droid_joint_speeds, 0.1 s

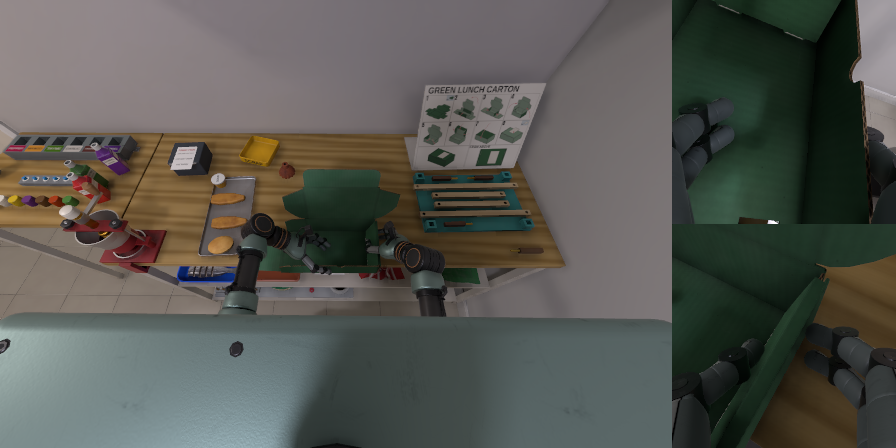R joints -19 -7 108 21 -54 47, 444 -125 46, 58 35 -73, 52 -85 1, 31, tips 0 -24 145, 12 24 146, -12 24 147. L joints -2 -4 87 46 -92 13, 379 36 38, -10 -76 -64, -95 -12 29, 81, tips 0 51 146, 12 -46 147, -12 -47 146. Torso joints 818. Base. Head 1 62. Camera 114 1 760, 47 0 -88, 1 -100 0

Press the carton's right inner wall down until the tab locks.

[0.02, 0.02, -0.04, 0.02, 0.02, 0.00, 0.79, 0.000, 0.000, 0.000, 0.000, 0.000, 0.000, 0.000, 0.000, 0.000, 0.00, 0.00, 0.00, 0.00, 0.00, 0.00, 0.36, 0.000, 0.000, 0.000, 0.000, 0.000, 0.000, 0.000, 0.000, 0.000, 0.000, 0.000, 0.000, 0.00, 0.00, 0.00]
